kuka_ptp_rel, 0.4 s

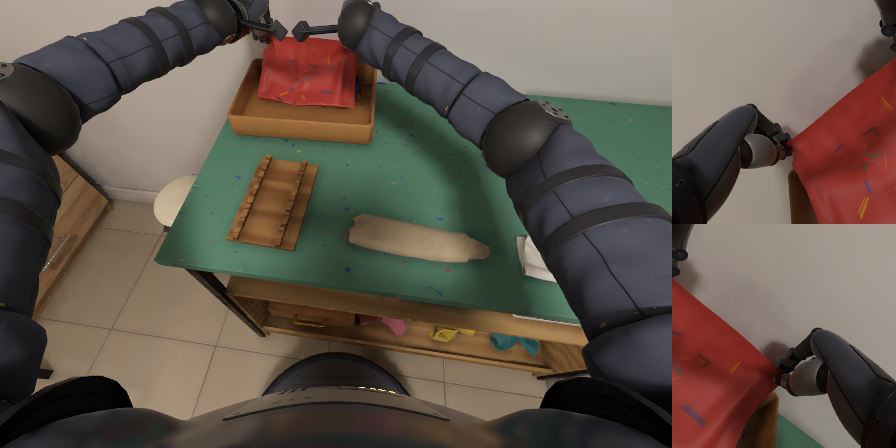R joints 79 5 -73 50 15 -54 59, 824 -38 910, 50 -9 -86, 87 1 50, 0, tips 17 40 125, 21 52 126, 8 49 126, -12 47 121, -28 48 110. L joints 90 23 -97 52 47 -25 47, 847 163 910, 51 -2 -86, -84 20 -50, 0, tips 15 -47 124, 22 -55 127, 3 -45 124, -12 -46 122, -28 -49 109. Torso joints 562. Base. Head 0 58. Camera 119 0 1259, 53 0 -85, 0 -100 0

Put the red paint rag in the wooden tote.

R: PTP_REL {A1 -0.34, A2 -2.44, A3 -0.21, A4 -6.44, A5 -1.97, A6 4.88, A7 0.83}
R: GRIP(0.5)
L: PTP_REL {A1 -1.60, A2 -3.35, A3 0.12, A4 -6.56, A5 0.31, A6 3.17, A7 -1.37}
